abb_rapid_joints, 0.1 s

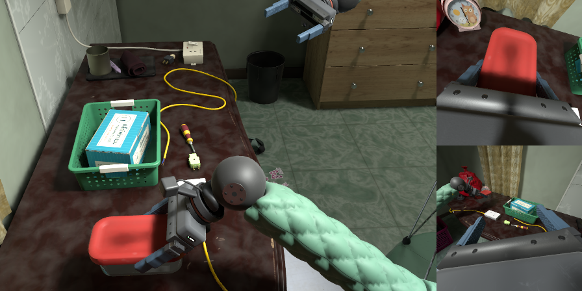R joints 36 70 -42 142 17 -35 -135, 650 -211 1047, 83 54 -15, 56 -79 25, 110. L joints 35 26 -21 96 -162 72 23, 971 293 857, 78 0 -63, 0 -100 0, 97. Torso joints 607. Camera 867 799 1454, -4 -79 -61, -100 5 0
T_ROB_R: MoveAbsJ [35.7,70.3,-41.6,141.7,16.9,-35.2,-135.2], vmax, fine, tool0;
T_ROB_R: g_MoveTo 110.0;
T_ROB_L: MoveAbsJ [35.5,25.8,-21.3,96.1,-162.3,71.6,23.0], vmax, fine, tool0;
T_ROB_L: g_MoveTo 97.5;
Set_torso [607.4];

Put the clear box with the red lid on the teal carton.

T_ROB_R: MoveAbsJ [35.6,70.4,-41.6,141.7,16.8,-35.1,-135.2], vmax, fine, tool0;
T_ROB_L: MoveAbsJ [40.6,27.2,-26.0,96.8,-160.2,74.7,26.7], vmax, fine, tool0;
T_ROB_L: g_MoveTo 95.0;
